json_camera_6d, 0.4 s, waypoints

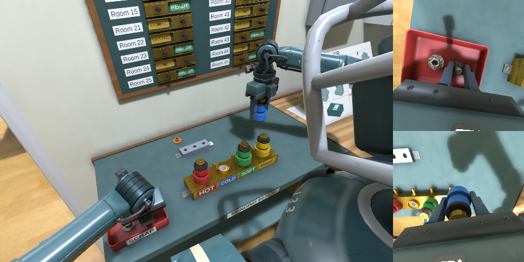R 224 -67 736, 6 81 58, 80 -38 46, 53. L -145 237 586, -10 56 82, 89 -31 32, 25. Base. Camera 552, -7 -80 -59
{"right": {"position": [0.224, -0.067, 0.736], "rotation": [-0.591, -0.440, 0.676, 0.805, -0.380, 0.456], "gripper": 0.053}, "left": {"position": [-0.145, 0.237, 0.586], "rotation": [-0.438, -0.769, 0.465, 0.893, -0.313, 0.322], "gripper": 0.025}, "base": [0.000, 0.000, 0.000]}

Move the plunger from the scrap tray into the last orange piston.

{"right": {"position": [0.224, -0.068, 0.736], "rotation": [-0.593, -0.441, 0.674, 0.803, -0.378, 0.460], "gripper": 0.045}, "left": {"position": [-0.145, 0.229, 0.579], "rotation": [-0.444, -0.766, 0.464, 0.890, -0.316, 0.328], "gripper": 0.025}, "base": [0.000, 0.000, 0.000]}
